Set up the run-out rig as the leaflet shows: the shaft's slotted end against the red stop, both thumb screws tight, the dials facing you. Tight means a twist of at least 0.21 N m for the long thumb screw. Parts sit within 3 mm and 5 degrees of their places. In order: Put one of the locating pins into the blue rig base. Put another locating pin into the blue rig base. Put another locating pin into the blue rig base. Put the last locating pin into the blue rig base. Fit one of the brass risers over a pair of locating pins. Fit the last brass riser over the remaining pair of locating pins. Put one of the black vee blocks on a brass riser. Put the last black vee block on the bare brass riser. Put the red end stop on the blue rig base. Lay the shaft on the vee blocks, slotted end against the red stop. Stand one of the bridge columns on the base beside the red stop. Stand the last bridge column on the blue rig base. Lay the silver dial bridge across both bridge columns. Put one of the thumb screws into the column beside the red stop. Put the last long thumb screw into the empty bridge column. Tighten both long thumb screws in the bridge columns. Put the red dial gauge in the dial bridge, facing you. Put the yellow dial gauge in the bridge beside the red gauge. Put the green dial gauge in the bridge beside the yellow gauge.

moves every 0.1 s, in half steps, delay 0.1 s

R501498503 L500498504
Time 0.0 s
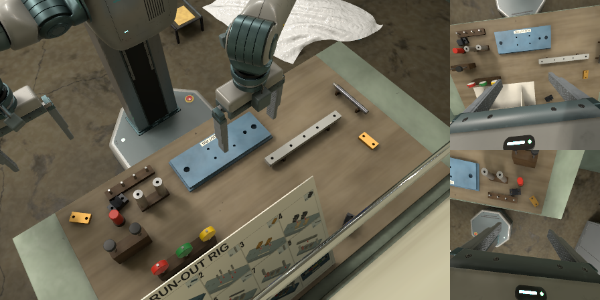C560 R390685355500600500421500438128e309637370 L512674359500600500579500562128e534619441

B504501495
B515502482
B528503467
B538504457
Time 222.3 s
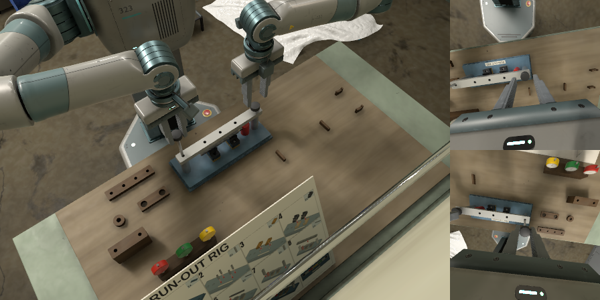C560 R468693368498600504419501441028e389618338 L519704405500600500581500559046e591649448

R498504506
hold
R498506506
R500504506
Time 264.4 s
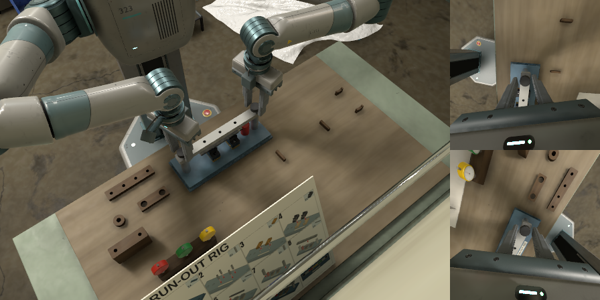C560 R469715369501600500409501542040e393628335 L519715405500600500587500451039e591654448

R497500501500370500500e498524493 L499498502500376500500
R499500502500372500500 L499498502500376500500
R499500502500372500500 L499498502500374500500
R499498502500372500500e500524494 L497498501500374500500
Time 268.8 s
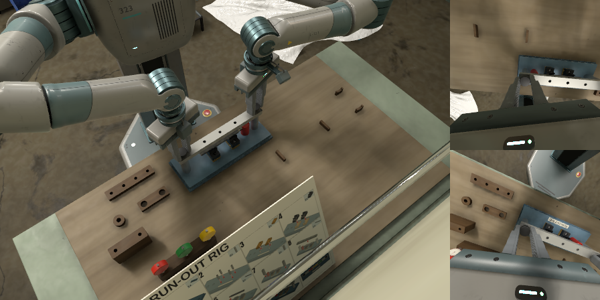C560 R468715369500600500572501569027e395616339 L519715405500600500428500431027e591660447

R497498501500534500500 L497498501500534500500
hold
hold
hold
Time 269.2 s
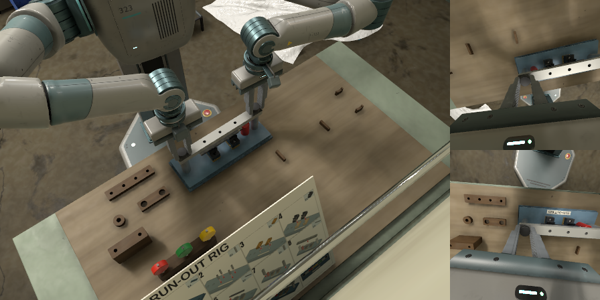C560 R468715369499600500585500552027e396615339 L519715405500600500415500447027e591660447

hold
hold
R498498499
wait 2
R498498499498534499500 L497498501500512500500
R498498499498560499500 L497498501500520500500
R496498499500556500500
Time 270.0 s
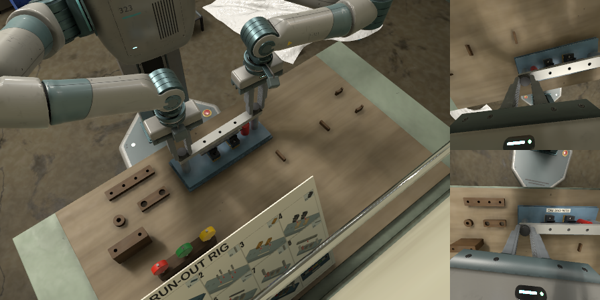C560 R468715369500600500593500537028e396614340 L519715405500600500412500452028e591660447

hold
hold
hold
hold
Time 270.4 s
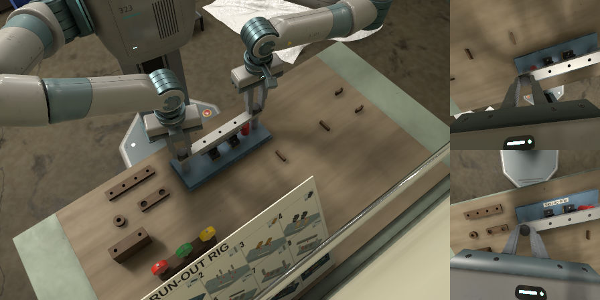C560 R468715369500600500597500526027e396614340 L519715405500600500411500455027e591660447

R497500501498502499516 L497498501500502500516
hold
R497498501
hold
R497490501 L499492502
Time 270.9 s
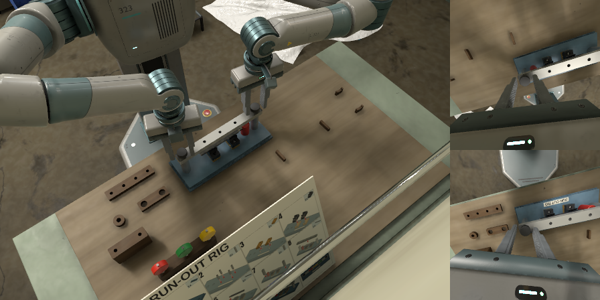C560 R468715368500600500597500525043e396614340 L519715405500600500411500455043e591660447

R497480501500498500500 L499482502
R498466495500494500500 L503464503
R495454485500484500500 L508448507498498499500
R492458471500474500500e471494502 L526448523
